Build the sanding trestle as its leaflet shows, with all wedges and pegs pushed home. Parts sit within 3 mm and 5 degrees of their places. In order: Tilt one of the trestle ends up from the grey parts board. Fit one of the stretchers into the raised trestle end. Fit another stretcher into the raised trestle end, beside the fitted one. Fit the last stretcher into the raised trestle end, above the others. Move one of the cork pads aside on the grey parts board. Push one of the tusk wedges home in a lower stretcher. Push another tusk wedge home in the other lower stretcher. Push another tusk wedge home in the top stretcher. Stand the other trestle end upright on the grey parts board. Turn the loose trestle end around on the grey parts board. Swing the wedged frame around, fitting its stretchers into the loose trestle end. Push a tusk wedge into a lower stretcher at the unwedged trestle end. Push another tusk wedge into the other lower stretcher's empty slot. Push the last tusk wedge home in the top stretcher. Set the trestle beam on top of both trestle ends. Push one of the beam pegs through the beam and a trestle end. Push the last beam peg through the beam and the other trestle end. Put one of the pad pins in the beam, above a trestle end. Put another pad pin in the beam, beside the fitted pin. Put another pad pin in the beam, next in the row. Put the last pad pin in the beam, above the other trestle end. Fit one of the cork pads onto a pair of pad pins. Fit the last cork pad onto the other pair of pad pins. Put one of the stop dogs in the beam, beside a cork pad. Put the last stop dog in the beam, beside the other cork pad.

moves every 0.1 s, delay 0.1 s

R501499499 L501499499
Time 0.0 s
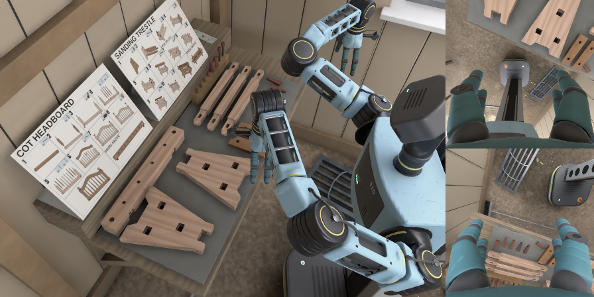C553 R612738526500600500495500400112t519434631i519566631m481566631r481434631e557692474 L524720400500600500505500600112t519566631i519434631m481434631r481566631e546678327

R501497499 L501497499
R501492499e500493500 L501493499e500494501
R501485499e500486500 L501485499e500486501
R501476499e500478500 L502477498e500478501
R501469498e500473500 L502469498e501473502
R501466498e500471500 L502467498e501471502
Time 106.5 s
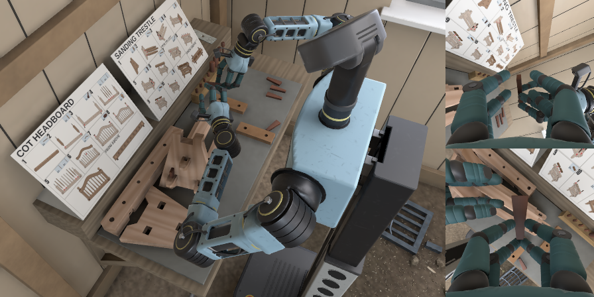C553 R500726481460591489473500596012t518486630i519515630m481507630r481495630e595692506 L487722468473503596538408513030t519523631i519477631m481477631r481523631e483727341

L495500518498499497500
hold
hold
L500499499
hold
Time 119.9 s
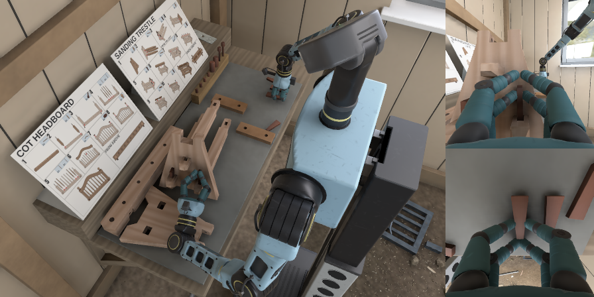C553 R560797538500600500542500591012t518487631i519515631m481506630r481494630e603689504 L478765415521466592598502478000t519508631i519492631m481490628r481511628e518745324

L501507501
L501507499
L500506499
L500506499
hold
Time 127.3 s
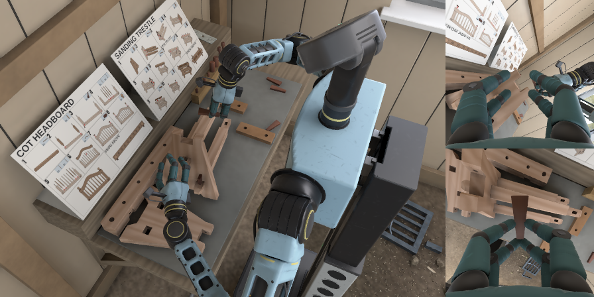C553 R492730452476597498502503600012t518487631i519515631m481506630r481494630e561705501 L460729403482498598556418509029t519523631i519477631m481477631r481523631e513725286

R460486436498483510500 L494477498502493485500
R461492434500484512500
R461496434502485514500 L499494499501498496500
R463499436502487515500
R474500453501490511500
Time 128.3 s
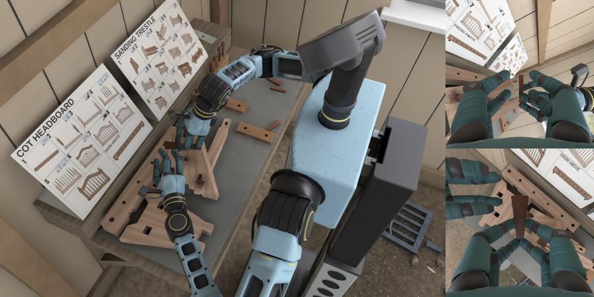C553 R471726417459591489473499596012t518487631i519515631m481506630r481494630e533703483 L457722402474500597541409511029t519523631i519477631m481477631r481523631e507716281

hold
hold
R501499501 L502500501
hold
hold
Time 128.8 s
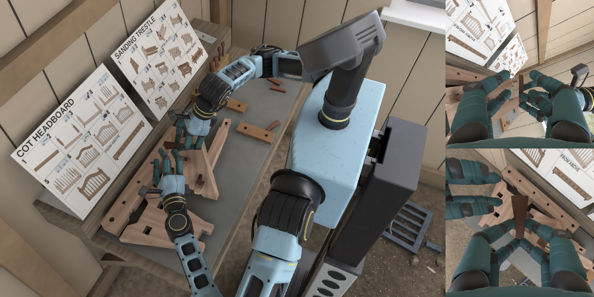C553 R470726418459590489473499596012t518487631i519515631m481506630r481494630e533703483 L457722402474500597541409511029t519523631i519477631m481477631r481523631e507716281

L502499501
R501500501
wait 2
L501498510500499500500
L499497519500498500500
L497497526
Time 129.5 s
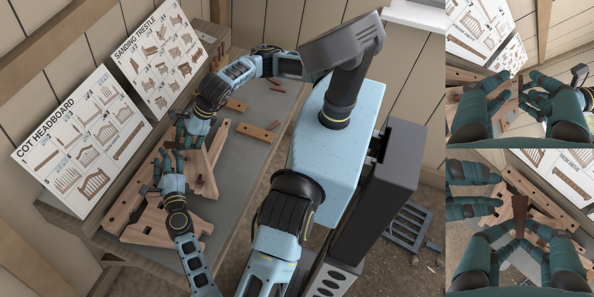C553 R470726418459590489473499596012t518487631i519515631m481506630r481494630e533703483 L457721404473500596541409511029t519523631i519477631m481477631r481523631e505716282

L495498526
L496499519
L498499510499500500500
L501499504
hold
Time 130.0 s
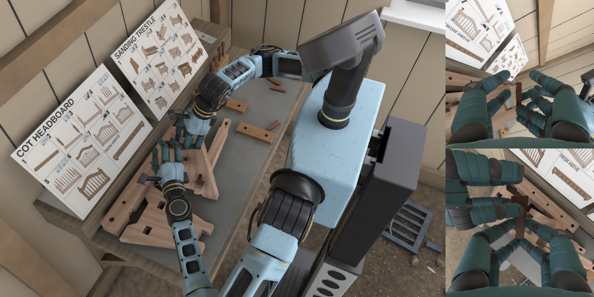C553 R470726418459590489473499596012t518487631i519515631m481506630r481494630e533703483 L456721411472500596540409512029t519523631i519477631m481477631r481523631e497716287

R502499500
hold
Lt500492500i500507500m500507500r500493500
Lt500485500i500509501m500517495r500483495
Lt500487500i500509501m500517494r500483494
Li500510500m500517493r500483493
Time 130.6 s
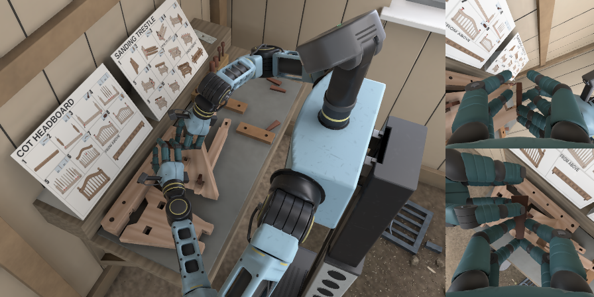C553 R470726418459590489473499596012t518487631i519515631m481506630r481494630e533703483 L456721411472500596540409512018t519515631i519482632m481484630r481517631e497715287

Lm500516492r500484492
Li500505499m500516492r500484492
hold
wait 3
Rt500504499i500494498m500495498r500505498
Rt500499500i500500501m500501500r500501500
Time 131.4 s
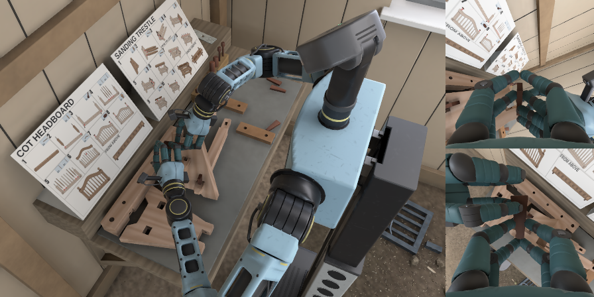C553 R470726418459590489473499596012t518487631i519515631m481506630r481494630e533703483 L456721411472500596540409512000t519508631i519492631m481490628r481510628e497716287

Rt500498500i500502500m500502500r500498500
Rt500496500i500504500m500504500r500496500
Rt500490500i500510499m500513500r500485500
Rt500479500i500521500m500525501r500474501
Rt500484500i500516500m500523501r500476501
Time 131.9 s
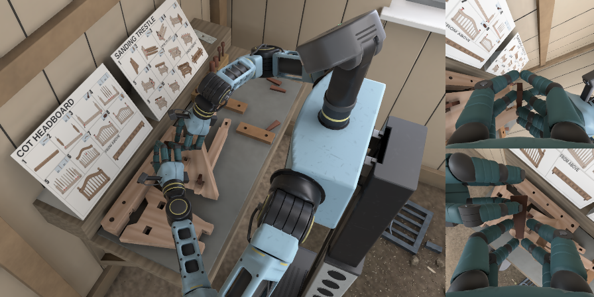C553 R470726418459590489473499596022t518481631i519520631m481512630r481489630e533703483 L456721411472500596540409512000t519508631i519492631m481490628r481510628e497716287

Ri500510500r500484500
hold
hold
Rm500502500
hold
R506492502499502499500
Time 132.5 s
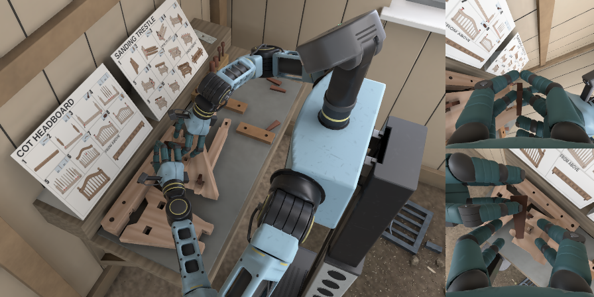C553 R470726418459590489473499596054t518465631i519535631m481535631r481465631e533703483 L456721411472500596540409512000t519508631i519492631m481490628r481510628e497715287

R514478504497505498500
R518474506495510496500 L500504500500501502500
R518481506492514493500 L497513500500502505500
R514493506491518491500e502496504 L498518501500504510500
R511501506489520489500e503498504 L501516502500507516500
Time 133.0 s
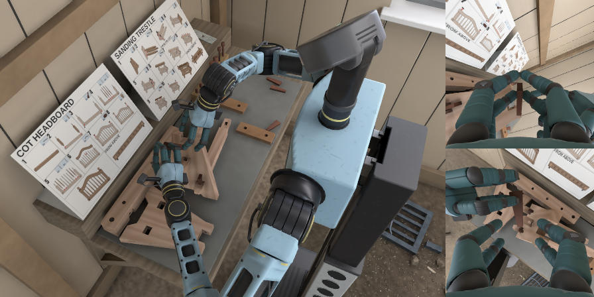C553 R475719419462591488483506598054t518465631i519535631m481535631r481465631e533702484 L455723411474500596543410511000t519508631i519492631m481490628r481510628e498717287

R509504507489522489500 L505511504499509521500
R508505507489522489500 L508507505499510524500
R507504508490523490500e505501505 L509504505499511525500
R505503510491523490500e506495509 L510504505499511525500
R504501513491524491500e506493509 L510503505499511525500
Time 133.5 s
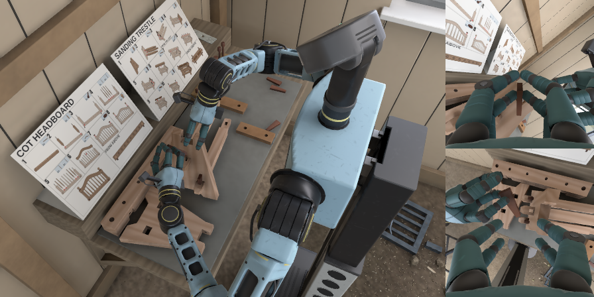C553 R478721422471594484514521597054t518465631i519535631m481535631r481465631e535702486 L457727413487495599567426506000t519508631i519492631m481490628r481510628e505727293

R502499515492524491500 L510503506499511525500
R500497517493524492500 L510503506499511525500
R498496518494525492500e504492507 L510503506499511525500
R497496519495525492500e504487509 L510503506499511525500
R497495520495525493500 L510503506499511525500
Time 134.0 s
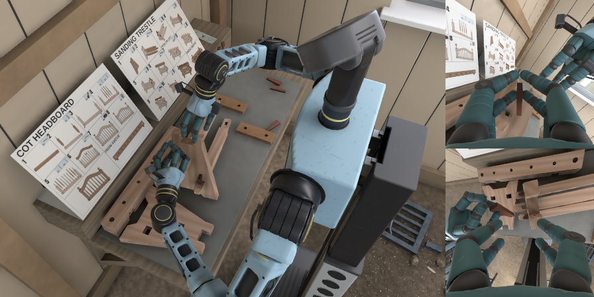C553 R478721429477596483550526582054t518465631i519535631m481535631r481465631e537699490 L461728415505496600589456494000t519508631i519492631m481490628r481510628e504732299

R497495520495525493500 L510503506499511525500
R497495520495525493500 L509503505499511525500
R497494520495525492500e503493505 L510503506499511525500
R496494521495525492500e504488507 L510505507498511525500
R497495521495525492500e504488507 L511508513499510521500
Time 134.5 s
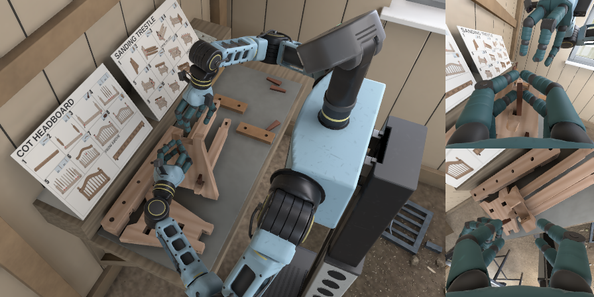C553 R476719436481597484575525562054t518465631i519535631m481535631r481465631e538697492 L464730418518500598597484482000t519508631i519492631m481490628r481510628e502733303

R497498520495525493500 L511514521499507515500
R498502520495526493500 L510515523
R498508519495526492500 L507512518
R499516518495525492500 L505506510
R500524517495525492500
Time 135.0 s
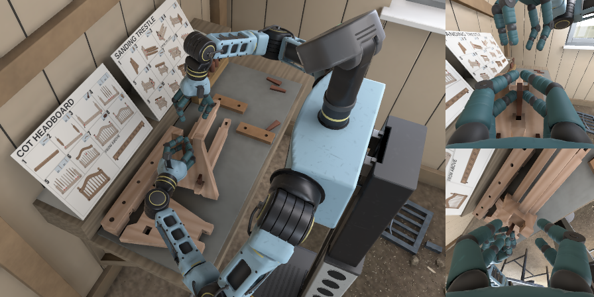C553 R475720444486597482594519527054t518465631i519535631m481535631r481465631e541695494 L468735425525505597597500475000t519508631i519492631m481490628r481510628e499735310

R501531517496525492500
R502539516496525491500
R503544516496525491500
R503548516495525491500
R503551513496523492500
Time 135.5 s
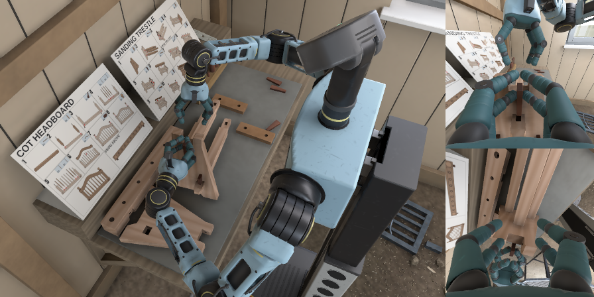C553 R475735451491598480600507494054t518465631i519535631m481535631r481465631e546700496 L468735425525505597597500475000t519508631i519492631m481490628r481510628e499735310

R502554508496520494500
R502547504498514495500
R502532502
R501515500500504499500
R501505500
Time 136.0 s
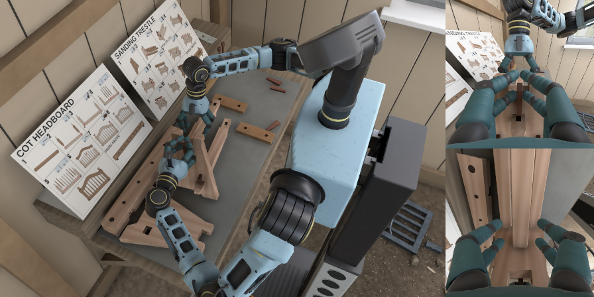C553 R475751453494597478597500475054t518465631i519535631m481535631r481465631e549706495 L468735425525505597597500475000t519508631i519492631m481490628r481510628e499735310

hold
hold
R502509498500501500500 L501501501
R502518496500502500500 L501503503
R501525495500503500500 L501505502
R500527494 L501506501
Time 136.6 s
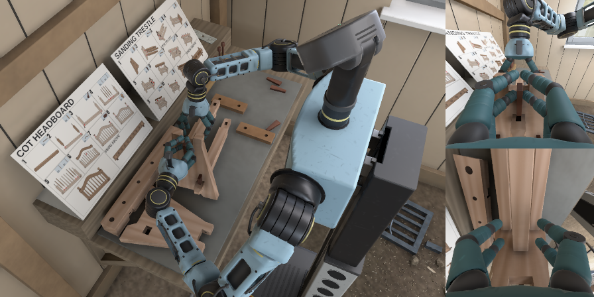C553 R476754452494597478596500473054t518465631i519535631m481535631r481465631e549708494 L468736426525505597597500475000t519508631i519492631m481490628r481510628e499735310

R500526494 L501506499
R500525494 L500506499
R501518495
hold
hold
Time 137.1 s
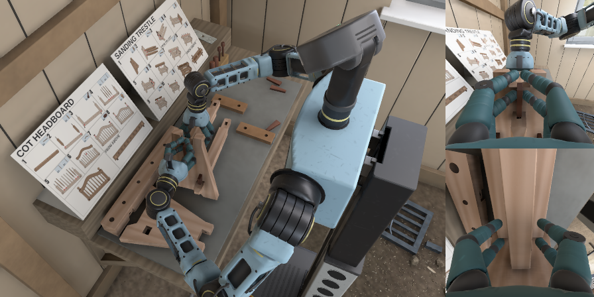C553 R475763450494597478596500472054t518465631i519535631m481535631r481465631e549711492 L468738426525505597597500475000t519508631i519492631m481490628r481510628e500735311

hold
hold
Rt500505500i500495500m500495500r500505500
hold
Rt500505500i500495500m500495500r500505500
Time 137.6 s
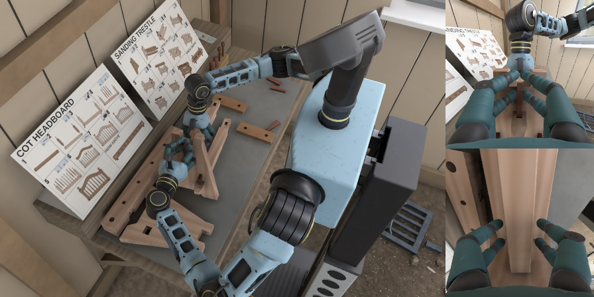C553 R475764450493597478596500472047t518469631i519532631m481532631r481468631e549711492 L468738426525505597597500475000t519508631i519492631m481490628r481510628e500735311

Rt500505500i500495500m500495500r500505500
Rt500505500i500495500m500495500r500505500
Rt500505500i500495500m500495500r500505500
Rt500505500i500495500m500495500r500505500
Rt500505500i500495500m500495500r500505500
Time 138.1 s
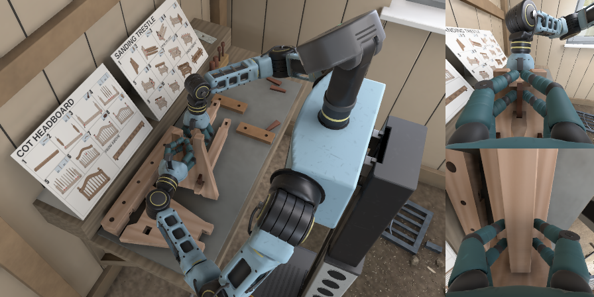C553 R475764450493597478596500472035t518475631i519526631m481526631r481474631e549711492 L468738426525505597597500475000t519508631i519492631m481490628r481510628e500735311

Rt500499500i500495500m500499500r500505500
Rt500506499i500491498m500491498r500509498
Rt500519493i500473489m500472489r500527489
Rt500530486i500459477m500458477r500541477
R501499500t500532483i500455471m500455471r500545471
R500498500502500499500t500531484r500544472
R500496499503499499500
R500496498
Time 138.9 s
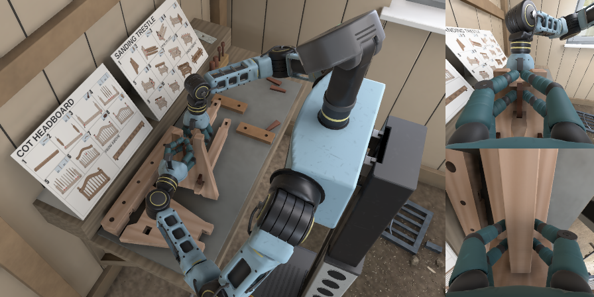C553 R475765450494598479596500472029t518478630i519523631m481523631r481478631e549711492 L468738426525505597597500475000t519508631i519492631m481490628r481510628e500735311

R500496496
R500497496501500500500
hold
hold
hold
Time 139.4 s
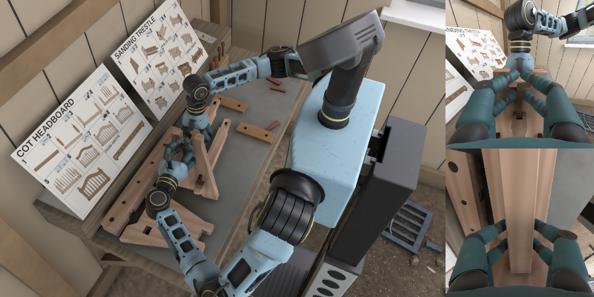C553 R475764450495598481596500472029t518478630i519523631m481523631r481478631e548711492 L468738426525506597597500475000t519508631i519492631m481490628r481510628e500735311

L501504497498501501500
L501509495497502502500
L501515495497502502500
L501518496
L501518497
L501516498
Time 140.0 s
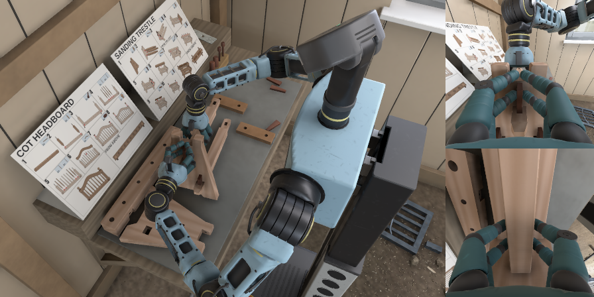C553 R475764449495598481596500472029t518478630i519523631m481523631r481478631e548711491 L468743424527509596596501473000t519508631i519492631m481490628r481510628e500736311

L501511499
hold
hold
hold
hold
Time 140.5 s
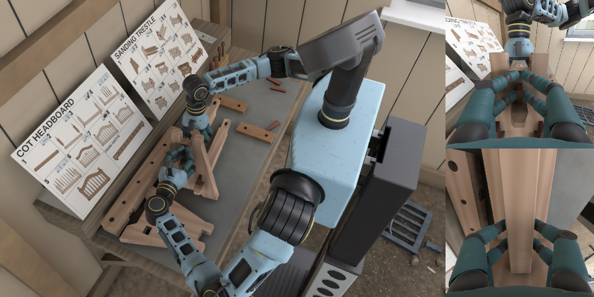C553 R475764449495598481596500472029t518478630i519523631m481523631r481478631e548711491 L467746424527509596596501473000t519508631i519492631m481490628r481510628e501736311

hold
L502501500
hold
L502502500
hold
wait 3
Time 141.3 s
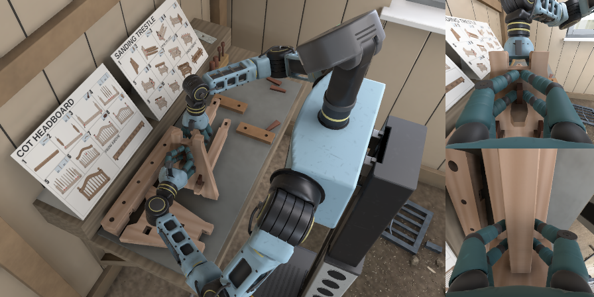C553 R475764450495598481596500472029t518478630i519523631m481523631r481478631e548711491 L467747424527509596596501473000t519508631i519492631m481489628r481511628e501736311

Lm500508497r500492497
Lm500501500r500501500
Rt500530485 Lt500502500i500498500m500498500r500502500
Lt500505500i500495500m500496500r500504500
L501499500t500514500i500486500m500488501r500511501
Lt500524500i500476500m500473502r500525502
Lt500532500i500468500m500465502r500535502
Lt500535500i500463500m500460502r500540502
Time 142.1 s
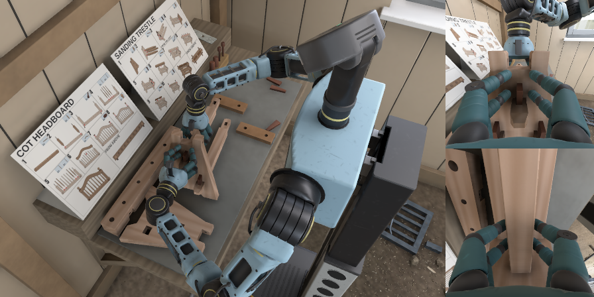C553 R475764449495598481596500472029t518478630i519523631m481523631r481478631e548711491 L468747424527509596596501473047t519533632i519470632m481465631r481533631e501736312

Lt500533499i500461498m500459495r500541495
Lt500527496i500469495m500471493
Lt500517496m500486496r500514496
Lm500497499
hold
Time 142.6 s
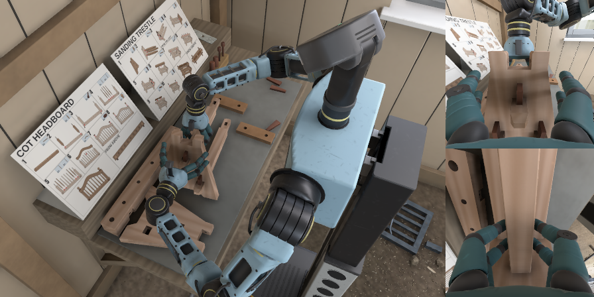C553 R475764449495598481596500472029t518478630i519523631m481523631r481478631e548711491 L468747424527509596596501473112t519571629i519430629m481427627r481572627e501736312

hold
L499498491
L495495478e499492485
L492488469
L492478468
L495476476
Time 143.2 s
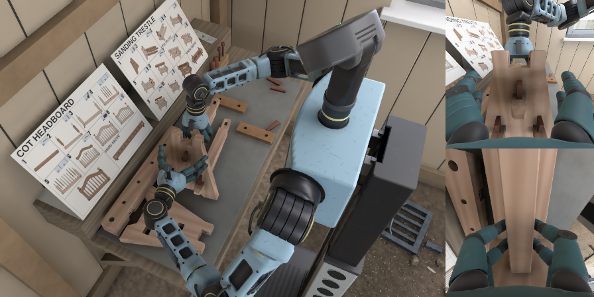C553 R475764449495598481596500472029t518478630i519523631m481523631r481478631e548711491 L466745418527509596596501473112t519572628i519428628m481428628r481572628e501733306

L498482486
hold
hold
hold
L501499499
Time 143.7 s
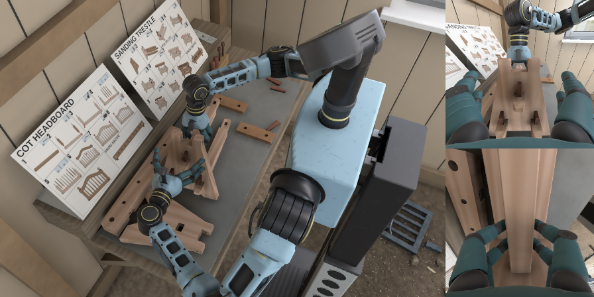C553 R475764449495598481596500472029t518478630i519523631m481523631r481478631e548711491 L465740413527509596596501473112t519572628i519428628m481428628r481572628e500732303

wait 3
L510499501498505506500
L531500502495517518500
L557505499489534537500
L575517485482551556500
L572531462474564572500
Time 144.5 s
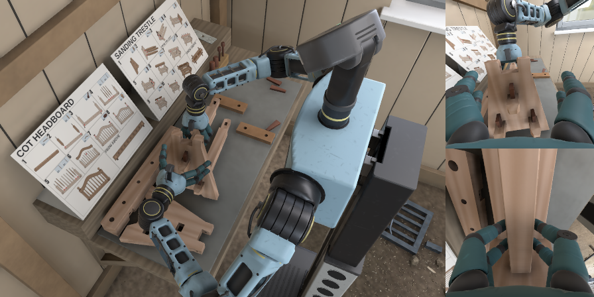C553 R475764449495598481596500472029t518478630i519523631m481523631r481478631e548711491 L472740414538518591591514460112t519572628i519428627m481428628r481572628e498730303

L548541436467570580500
L513538417462568581500e457455500
Rt500529486i500455470m500455471 L481525413461559575500e463455498
L465508423465546562500e472461498
L466497444474531545500e481471500
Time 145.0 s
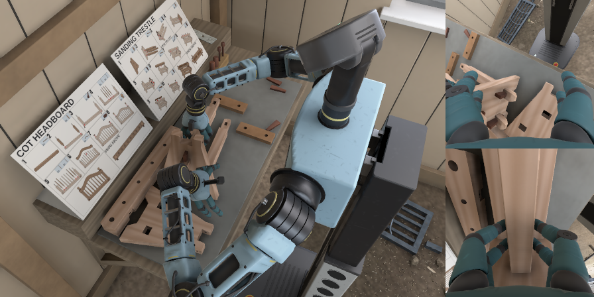C553 R475764449495598481596500472029t518478630i519523631m481523631r481478631e548711491 L489755392535589528496531405112t519572628i519428627m481428628r481572628e483716301

L477493467483517527500
hold
hold
hold
hold
